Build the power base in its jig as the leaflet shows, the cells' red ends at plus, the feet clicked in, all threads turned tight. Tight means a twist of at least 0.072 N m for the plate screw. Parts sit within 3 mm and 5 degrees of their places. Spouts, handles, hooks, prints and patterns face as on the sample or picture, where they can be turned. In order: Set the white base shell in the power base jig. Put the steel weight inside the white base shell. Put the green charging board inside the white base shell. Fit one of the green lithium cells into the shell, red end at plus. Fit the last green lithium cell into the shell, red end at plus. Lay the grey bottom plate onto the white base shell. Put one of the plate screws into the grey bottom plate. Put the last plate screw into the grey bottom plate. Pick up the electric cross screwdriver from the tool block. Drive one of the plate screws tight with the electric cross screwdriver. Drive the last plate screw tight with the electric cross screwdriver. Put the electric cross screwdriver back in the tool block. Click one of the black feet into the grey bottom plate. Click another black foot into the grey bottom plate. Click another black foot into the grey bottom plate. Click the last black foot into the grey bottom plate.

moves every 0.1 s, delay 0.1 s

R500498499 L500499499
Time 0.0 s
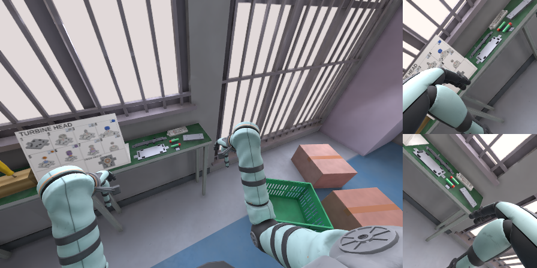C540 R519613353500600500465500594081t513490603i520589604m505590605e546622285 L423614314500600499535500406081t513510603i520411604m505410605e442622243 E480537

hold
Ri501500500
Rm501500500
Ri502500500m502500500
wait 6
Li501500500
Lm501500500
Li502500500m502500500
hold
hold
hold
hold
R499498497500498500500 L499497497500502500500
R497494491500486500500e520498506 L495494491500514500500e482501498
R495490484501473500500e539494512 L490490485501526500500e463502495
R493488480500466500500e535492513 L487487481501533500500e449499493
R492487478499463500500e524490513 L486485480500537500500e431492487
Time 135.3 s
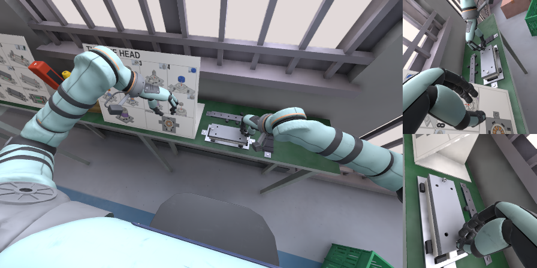C561 R533620318500600500456500590003t513530605i520545605m506546605e607580259 L464594323501600500404501472023t513478604i520443605m506443605e386581284 E514552

R499499497
hold
R501499497
R501499497
R501499497
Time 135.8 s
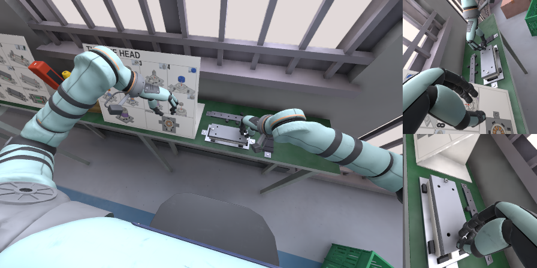C561 R533621317500600500456500590003t513530605i520545605m506546605e608580259 L464594323501600500404501472023t513478604i520443605m506443605e386581284 E514552

R502499498
R502499498
R502498499
R502498500
R502499500
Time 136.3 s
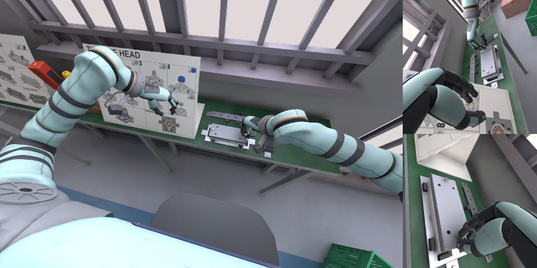C561 R534621317500600500456500590003t513530605i520545605m506546605e608580258 L464594323501600500404501472023t513478604i520443605m506443605e385581284 E514552

R501499500
R501499501
R500498501
R500498501
R499499501
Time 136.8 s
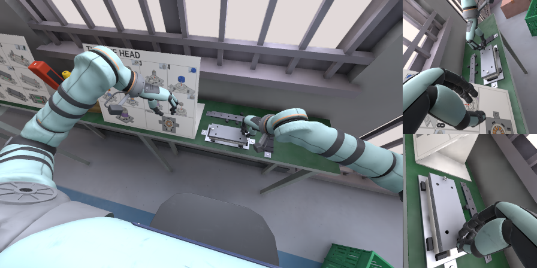C561 R534621318500600500456500590003t513530605i520545605m506546605e608580259 L464594323501600500404501472023t513478604i520443605m506443605e385581284 E514552

hold
R499499498
R499498497
hold
R500499498
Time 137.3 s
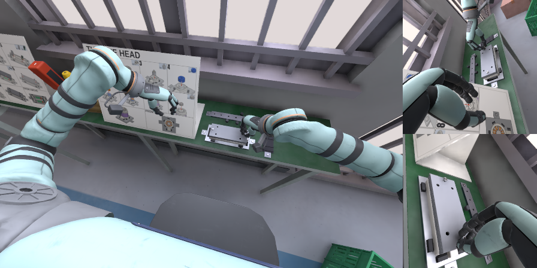C561 R533621318500600500456500590003t513530605i520545605m506546605e608580259 L464594323501600500404501472023t513478604i520443605m506443605e385581284 E514552

hold
hold
R500499499
hold
hold
R500499499
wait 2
R501501499
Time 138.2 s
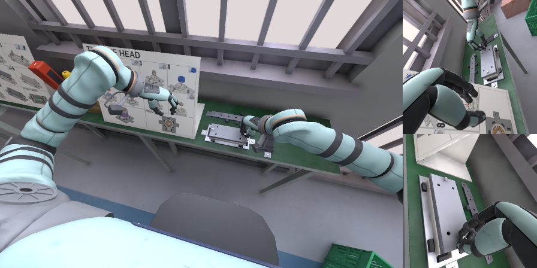C561 R533621318500600500456500590003t513530605i520545605m506546605e608580259 L464594323501600500404501472023t513478604i520443605m506443605e385581284 E514552

R501503499
hold
hold
Rt500502499i500499500
Rt500501500i500499500
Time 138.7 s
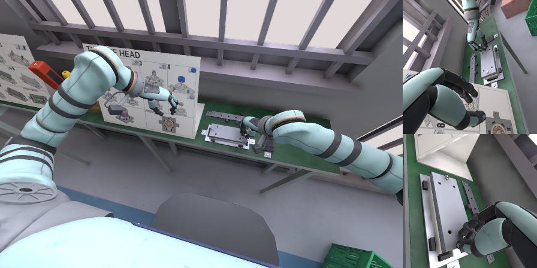C561 R533622318500600500456500590003t513530605i520545605m506546605e608581258 L464594323501600500404501472023t513478604i520443605m506443605e386581284 E514552

Rt500499500i500501500m500501500
Rt500498500i500502500m500502500
R500499499t500498500i500503500m500503500
Rt500497500i500503500m500503500
Rt500495500i500504500m500504500
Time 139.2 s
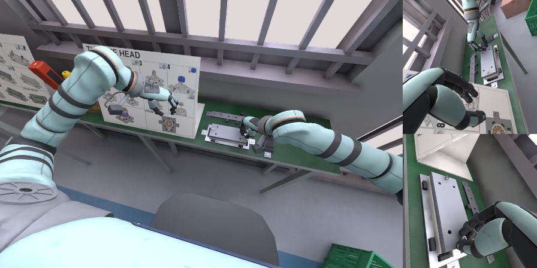C561 R533622318500600500456500590007t513529604i520547605m506548605e608581258 L465594323501600500404501472023t513478604i520443605m506443605e386581284 E514552

Rt500495500
Rt500495500
hold
hold
hold
Rt500502500
